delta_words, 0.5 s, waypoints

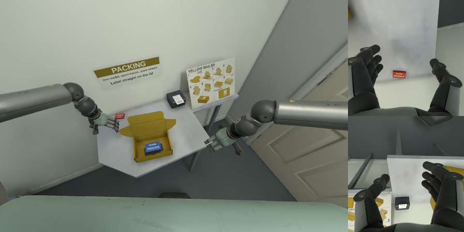R 220 611 290, -19 96 18, -84 -7 -53, 70, tips 0 -45 145, 23 43 147, 0 43 147, -23 43 147. L -408 654 402, -3 100 9, -99 -2 -12, 104, tips 0 62 145, 23 -60 146, 0 -60 147, -23 -60 147. Base. Head 1 53. Camera 1565, 0 80 60, 100 0 0

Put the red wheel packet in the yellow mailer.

R right 0 tipaway 0 close 1t500500500i500500500m500500500r500500500 L left 1 down 16 away 150 tipaway 1 cw 2 tipleft 1 open 1t500500500i500500500m500500500r500500500 B500500500
